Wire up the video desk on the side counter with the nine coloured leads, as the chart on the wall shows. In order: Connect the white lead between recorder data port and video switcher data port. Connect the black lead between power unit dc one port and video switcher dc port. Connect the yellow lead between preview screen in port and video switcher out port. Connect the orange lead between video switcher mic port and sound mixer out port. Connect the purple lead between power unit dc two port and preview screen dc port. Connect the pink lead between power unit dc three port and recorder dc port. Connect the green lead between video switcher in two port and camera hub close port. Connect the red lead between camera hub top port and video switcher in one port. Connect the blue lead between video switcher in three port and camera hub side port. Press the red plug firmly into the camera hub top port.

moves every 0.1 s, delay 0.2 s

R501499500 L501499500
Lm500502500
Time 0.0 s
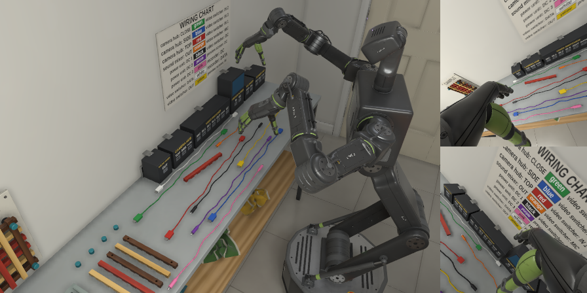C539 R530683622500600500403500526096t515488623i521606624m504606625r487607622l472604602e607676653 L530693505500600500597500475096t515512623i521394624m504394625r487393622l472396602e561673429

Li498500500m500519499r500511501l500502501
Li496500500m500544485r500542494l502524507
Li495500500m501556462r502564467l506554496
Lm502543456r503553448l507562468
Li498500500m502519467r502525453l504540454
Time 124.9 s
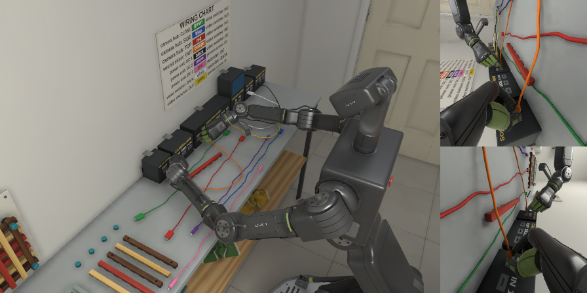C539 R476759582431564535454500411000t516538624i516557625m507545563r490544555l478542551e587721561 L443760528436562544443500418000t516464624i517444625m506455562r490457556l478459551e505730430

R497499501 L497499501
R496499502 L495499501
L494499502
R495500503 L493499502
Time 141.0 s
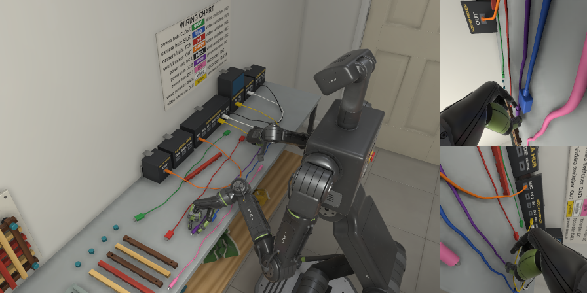C539 R539762575531580552414500551009t515530624i515564625m506543574r490540566l479539559e607754567 L472770462456556429585500448010t515471624i515436626m507456574r490460566l479461560e542762416

R500500500
L500502499500500499500
hold
L501502499t501495500i501506500
L502501500
L503499500i501507500
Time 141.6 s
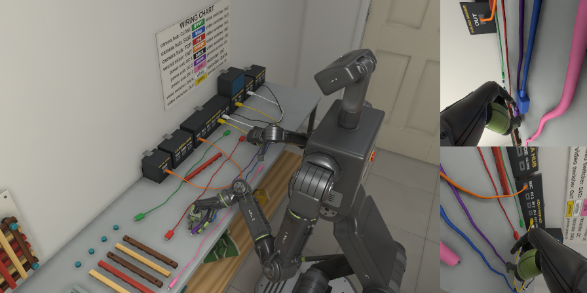C539 R540762575531580552414500551009t515530624i515564625m506543574r490540566l479539559e607754567 L472770462456555429585501447009t514471624i515436626m507456574r490460566l479461560e542762416

L503500500t500496500i501509499
Lt500496500i501508499
Lt500496500i501505499
Lt501493498i502512496m500500499r500500499l500500499
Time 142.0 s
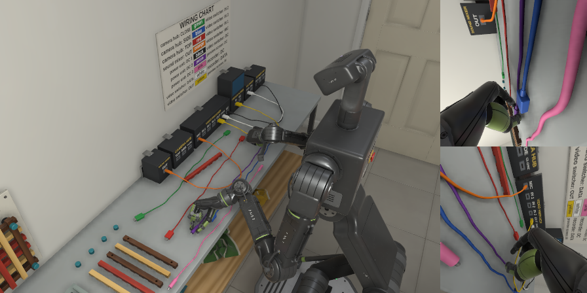C539 R539762575531580552414500551009t515530624i515564625m506543574r490540566l479539559e607754567 L473770462456556429585501447002t515466624i515441627m507456574r490460566l479461560e543762417

Lt502484494i504521492m500500497r500500497l500500497
Lt503477490i505527487
Li505526488m500500497r500500497
Lt503478491i504528488m500500497r500500497l501499498
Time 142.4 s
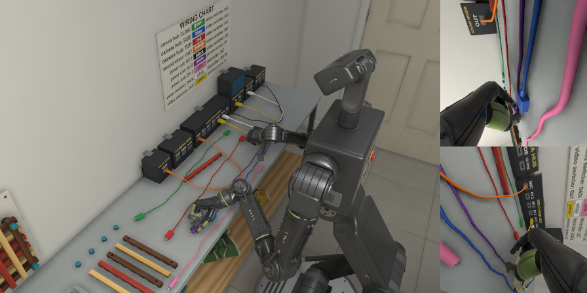C539 R539762575531580552414500551009t515530624i515564625m506543574r490540566l479539559e607754567 L473770462456555429585501447000t515464624i516442626m507456572r490460564l479461558e542762417

Lt503477491m500500497l501499498
Lm500500497r500500497l501499498
L501499499i505526488m500500497r500500497l500500498
L501496498
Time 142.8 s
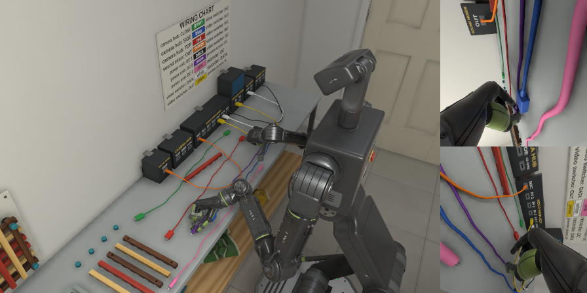C539 R540762575531580552414500551009t515530624i515564625m506543574r490540566l479539559e607754567 L473770462456556429585501447000t515464624i516443626m507456568r490460561l479460555e543762417

L499489496m500500497r500499497l500500498
L496482493t503483494i504519492m500500497l500499498
L493478488t502489497i502513496
L490478483m500499498r499499499l500499499
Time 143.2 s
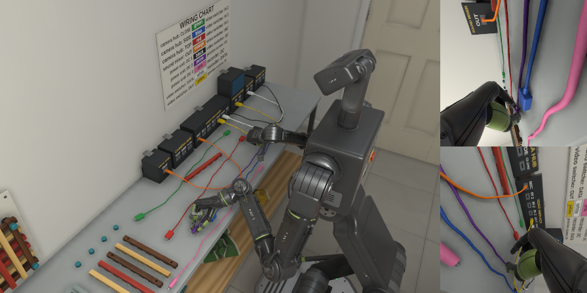C539 R539762575531580552414500551009t515530624i515564625m506543574r490540566l479539559e607754567 L473768461456556429585500448000t515464624i516444626m507456566r490460558l479460553e542762417

L488482479t503488496i496513495l500499499
L486487476t504488496i500513495r499499499
L485491475
L486493475e494491479
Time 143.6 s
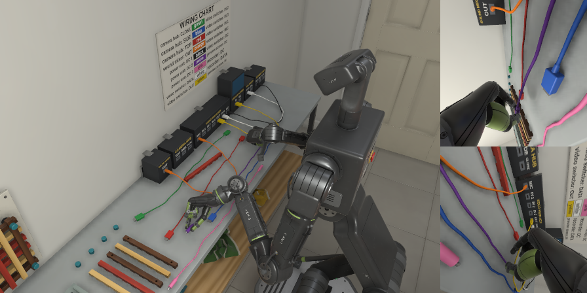C539 R539762575531580552414500551009t515530624i515564625m506543574r490540566l479539559e607754567 L468759455457556429585500448001t515466625i516444627m507455563r490459557l478458552e538760413

L487495477
L489495480
L493496486
L496497492
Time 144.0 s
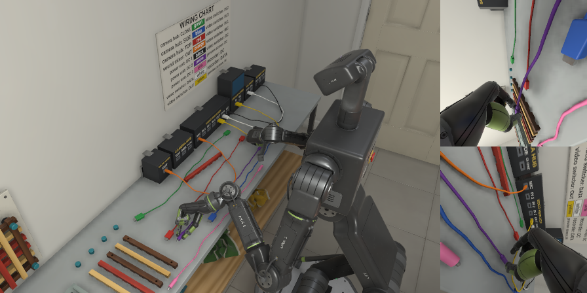C539 R539762575531580552414500551009t515530624i515564625m506543574r490540566l479539559e607754567 L461756443457556429585500448001t516466625i516444626m507455563r490458556l478458551e536755403

L498499497
L500499499
hold
hold
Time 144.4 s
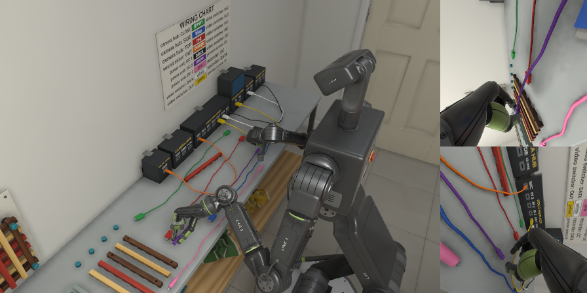C539 R539762575531580552414500551009t515530624i515564625m506543574r490540566l479539559e607754567 L459756440457556429585500447001t516466625i516444626m507455563r490458556l478458551e536755401

R500501499503500498500
R499502498507500497500e496503493 Lt500487496i502512496r500499500
R498504498510499495500e495506487
R497507497512499493500e494508485
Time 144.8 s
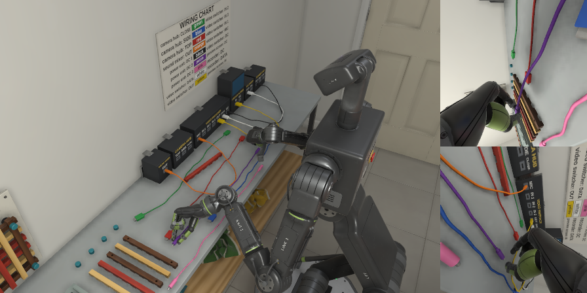C539 R539763575532579553414500551009t515530624i515564625m506543574r490540566l479539559e607754567 L459756440456556429585500447001t516466625i516444626m507455563r490458556l478458551e536755401

R497509498513500493500e495508484
R498510498513500493500e498507484
R499512498510499495500e502506487
R500512499506499497500e504505490
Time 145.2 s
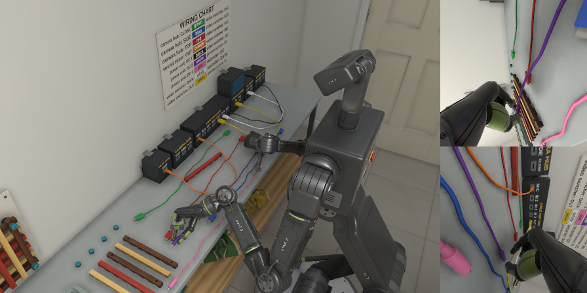C539 R538766574540563567414500551009t515530624i515564625m506543574r490540566l479539559e604758559 L459756440456556429585500447001t516465624i516444626m507455563r490458556l478458551e536755401

R501509500e504504491
R501504500e504503492
R501502500e502502495
hold
